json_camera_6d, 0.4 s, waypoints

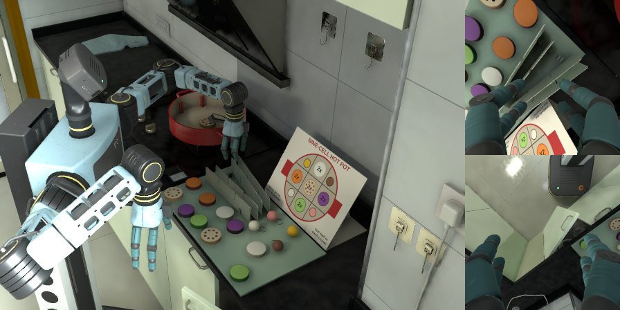R -181 200 1233, 0 82 58, 17 -57 80, 112, tips 19 -66 131, 19 66 131, -19 66 131, -19 -66 131. L 7 -12 1838, 0 81 58, 34 -55 76, 45, tips 19 31 131, 19 -31 131, -19 -31 131, -19 31 131. Base. Camera 1213, 0 -82 -58
{"right": {"position": [-0.181, 0.200, 1.233], "rotation": [-0.985, -0.099, 0.144, 0.174, -0.569, 0.803], "gripper": 0.112, "thumb": [0.019, -0.066, 0.131], "index": [0.019, 0.066, 0.131], "middle": [-0.019, 0.066, 0.131], "ring": [-0.019, -0.066, 0.131]}, "left": {"position": [0.007, -0.012, 1.838], "rotation": [-0.940, -0.196, 0.278, 0.341, -0.549, 0.763], "gripper": 0.045, "thumb": [0.019, 0.031, 0.131], "index": [0.019, -0.031, 0.131], "middle": [-0.019, -0.031, 0.131], "ring": [-0.019, 0.031, 0.131]}, "base": [0.000, 0.000, 0.000]}

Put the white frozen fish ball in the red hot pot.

{"right": {"position": [-0.181, 0.200, 1.233], "rotation": [-0.985, -0.099, 0.143, 0.174, -0.570, 0.803], "gripper": 0.112, "thumb": [0.019, -0.066, 0.131], "index": [0.019, 0.066, 0.131], "middle": [-0.019, 0.066, 0.131], "ring": [-0.019, -0.066, 0.131]}, "left": {"position": [0.056, 0.095, 1.725], "rotation": [-0.823, -0.324, 0.467, 0.568, -0.474, 0.672], "gripper": 0.045, "thumb": [0.019, 0.031, 0.131], "index": [0.019, -0.031, 0.131], "middle": [-0.019, -0.031, 0.131], "ring": [-0.019, 0.031, 0.131]}, "base": [0.000, 0.000, 0.000]}
